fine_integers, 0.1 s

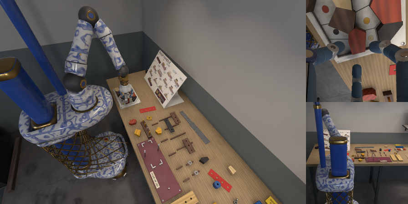R 338 51 61, 0 0 -100, 66 -75 0, 46, tips 0 -31 147, 27 15 147, -27 15 147. Base. Camera 167 -702 842, 32 60 -74, 90 -43 4
33800,5143,6109,-29368,-11042,-37,4582,0,-3100,14668,2684,1539,14670,-2681,1513,14685,0,0,0

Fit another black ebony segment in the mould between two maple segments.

33800,5151,6098,-29367,-11039,-35,4600,0,-3037,14666,2700,1509,14663,-2644,1529,14669,643,216,1
